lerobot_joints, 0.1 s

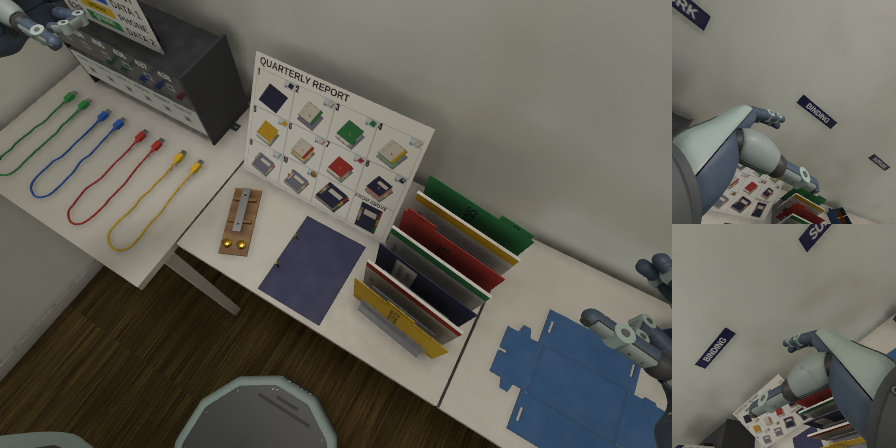R joints 147 104 65 127 43 -2 22, 473 -306 557, 51 86 -2, 82 -49 -31, 81, tips 13 -11 103, 20 89 104, 5 90 105, -8 33 56. L joints 140 94 57 117 17 -15 6, 499 279 574, 26 -96 0, -96 -26 5, 81, tips 13 11 103, 20 -89 104, 5 -89 105, -9 -34 56. Torso joints 834. Base. Camera 306 -151 841, 36 22 -91, 48 -88 -2
{"right_j1.pos": 146.7, "right_j2.pos": 104.0, "right_j3.pos": 65.2, "right_j4.pos": 127.2, "right_j5.pos": 43.3, "right_j6.pos": -1.8, "right_j7.pos": 22.1, "right_grip.pos": 100, "right_thumb_x.pos": 12.6, "right_thumb_y.pos": -10.6, "right_thumb_z.pos": 103.2, "right_index_x.pos": 19.8, "right_index_y.pos": 88.9, "right_index_z.pos": 104.3, "right_middle_x.pos": 5.2, "right_middle_y.pos": 89.6, "right_middle_z.pos": 105.3, "right_ring_x.pos": -8.5, "right_ring_y.pos": 33.4, "right_ring_z.pos": 55.6, "left_j1.pos": 139.9, "left_j2.pos": 94.3, "left_j3.pos": 56.7, "left_j4.pos": 117.2, "left_j5.pos": 17.1, "left_j6.pos": -14.6, "left_j7.pos": 6.1, "left_grip.pos": 100, "left_thumb_x.pos": 12.6, "left_thumb_y.pos": 10.6, "left_thumb_z.pos": 103.2, "left_index_x.pos": 19.8, "left_index_y.pos": -88.9, "left_index_z.pos": 104.3, "left_middle_x.pos": 5.3, "left_middle_y.pos": -89.4, "left_middle_z.pos": 105.3, "left_ring_x.pos": -8.6, "left_ring_y.pos": -33.6, "left_ring_z.pos": 56.1, "t1.pos": 833.5, "forward.pos": 0.0, "left.pos": 0.0, "turn_left.pos": 0.0}

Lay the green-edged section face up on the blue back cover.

{"right_j1.pos": 146.8, "right_j2.pos": 104.1, "right_j3.pos": 65.4, "right_j4.pos": 127.3, "right_j5.pos": 43.4, "right_j6.pos": -1.7, "right_j7.pos": 22.2, "right_grip.pos": 100, "right_thumb_x.pos": 12.5, "right_thumb_y.pos": -10.3, "right_thumb_z.pos": 103.3, "right_index_x.pos": 19.9, "right_index_y.pos": 88.9, "right_index_z.pos": 104.3, "right_middle_x.pos": 4.8, "right_middle_y.pos": 89.6, "right_middle_z.pos": 105.3, "right_ring_x.pos": -8.5, "right_ring_y.pos": 33.4, "right_ring_z.pos": 55.5, "left_j1.pos": 140.0, "left_j2.pos": 94.5, "left_j3.pos": 56.8, "left_j4.pos": 117.3, "left_j5.pos": 17.3, "left_j6.pos": -14.7, "left_j7.pos": 6.1, "left_grip.pos": 100, "left_thumb_x.pos": 12.6, "left_thumb_y.pos": 10.3, "left_thumb_z.pos": 103.3, "left_index_x.pos": 19.9, "left_index_y.pos": -88.9, "left_index_z.pos": 104.3, "left_middle_x.pos": 4.8, "left_middle_y.pos": -89.5, "left_middle_z.pos": 105.3, "left_ring_x.pos": -8.6, "left_ring_y.pos": -33.6, "left_ring_z.pos": 56.0, "t1.pos": 833.5, "forward.pos": 0.0, "left.pos": 0.0, "turn_left.pos": 0.0}
